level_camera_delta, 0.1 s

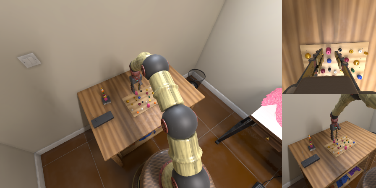R -40 903 690, 0 100 0, 84 0 54, 44. Base. Camera 977, 0 81 58, 100 0 0

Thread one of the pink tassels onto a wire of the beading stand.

R497504499 B500500500
